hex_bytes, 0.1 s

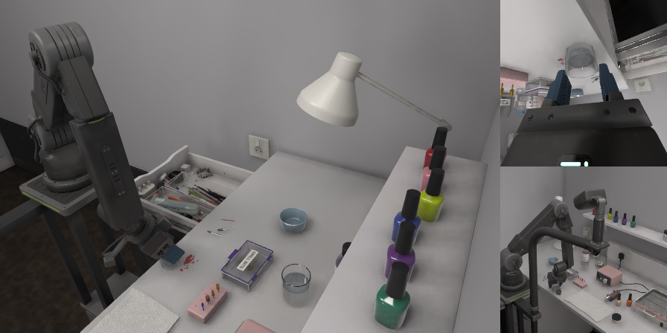R -222 625 633, 41 87 28, -57 0 82, 48. Camera 670, -3 54 84, 100 5 0

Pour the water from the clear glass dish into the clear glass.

80080080080080080089B
